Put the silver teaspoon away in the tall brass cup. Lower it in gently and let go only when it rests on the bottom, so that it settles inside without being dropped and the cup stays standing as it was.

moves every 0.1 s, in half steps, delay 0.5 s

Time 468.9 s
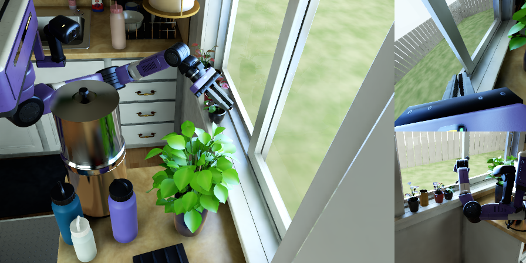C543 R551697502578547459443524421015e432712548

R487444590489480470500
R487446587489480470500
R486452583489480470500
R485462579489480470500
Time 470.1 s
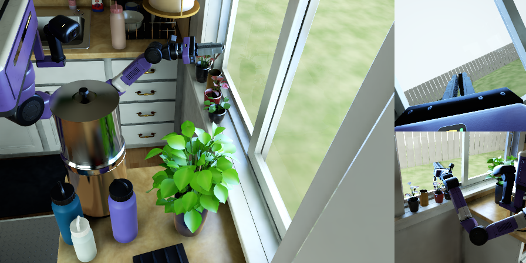C543 R543669557597477496500519402015e414740548

R485518543490482471500
R487516536491484476500
R487510528492486480500
R491506519494490487500
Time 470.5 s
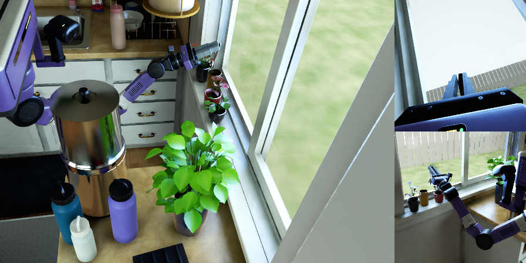C543 R540674568589457513518508402015e417754534

R494504511496494493500
R496500504499498496500
hold
hold
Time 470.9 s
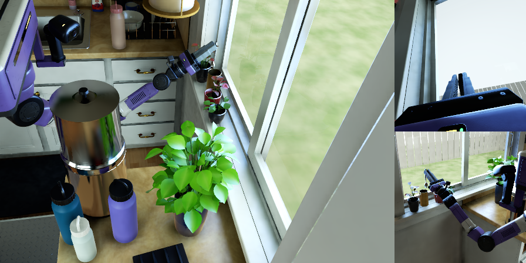C543 R537678577577442527531496405015e415757532

R500496497
hold
hold
R499504499500500497500
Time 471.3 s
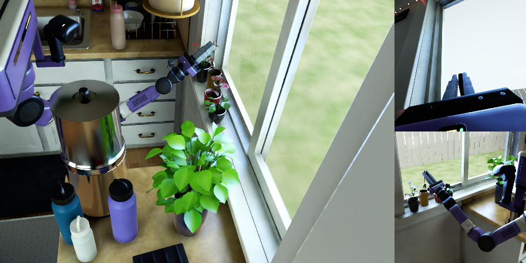C543 R536679580572438532534492406015e415757532

R496514498
R494528497502500496500
R494542497502500496500e480504510
R496554498e480508505
R500560497e481508503
R499560499e484504506
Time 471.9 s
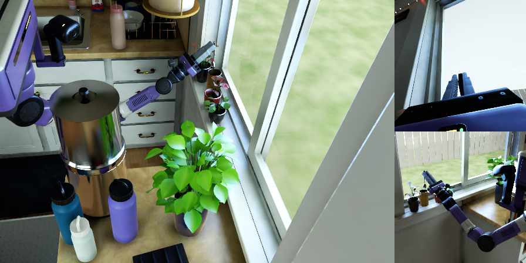C543 R537680580572438531534492406015e414757533

R499558499e484500512
R499554499
R499546499
R500534497
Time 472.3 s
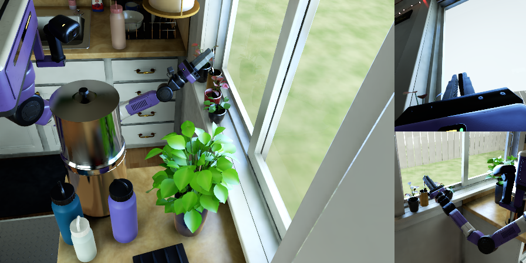C543 R536689579570436531534492406015e410758534

R500522500
R499514499
R500512497
R499506499
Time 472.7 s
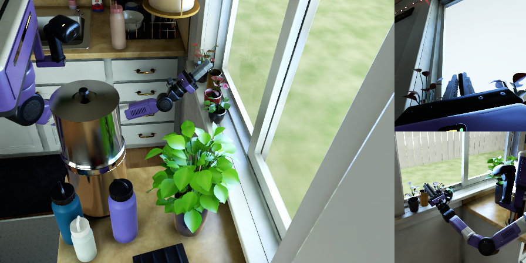C543 R536703580570436531534492406015e406759536

R499502499
hold
hold
R500498497
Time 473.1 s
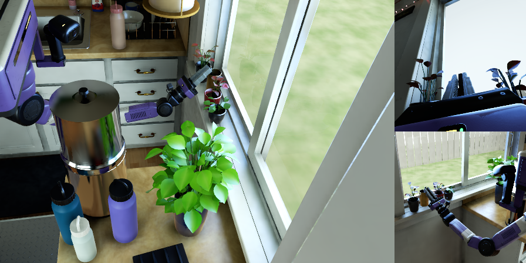C543 R536709579570436531534492406015e406759536

hold
hold
hold
R499500499
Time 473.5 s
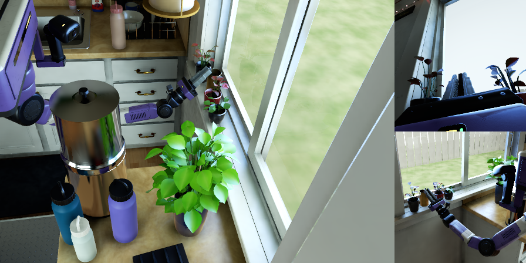C543 R536711579570436531534492406015e406759536

R499502499
hold
hold
R500502497500500500514
R500502497500500500512
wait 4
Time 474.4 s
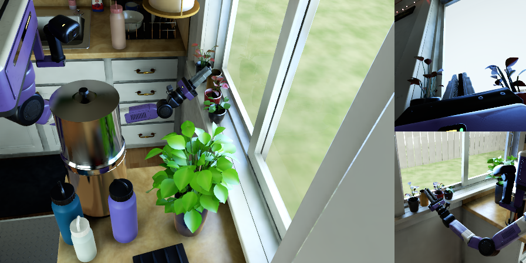C543 R536711579570436531534492406015e406759536

R499494499
hold
R496492498
R490492495
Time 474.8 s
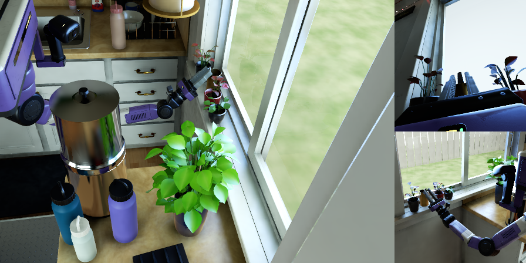C543 R536711579570436531534492406027e406759536

R481490491e479508503
R472488485e470512503
R460484480
R449480474
R439476472
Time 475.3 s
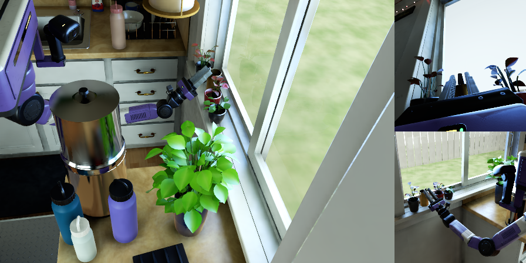C543 R535711579570436531534492406027e406759536

R432474470
R439476472
R456482478
R474488486
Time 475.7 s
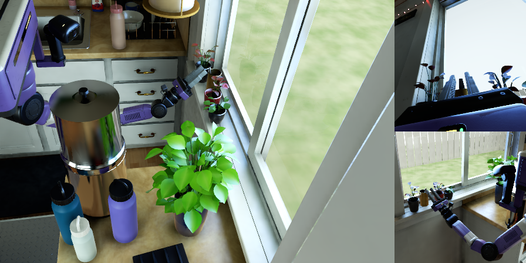C543 R528708576570436531534491406027e400763535

R489494494
hold
hold
hold
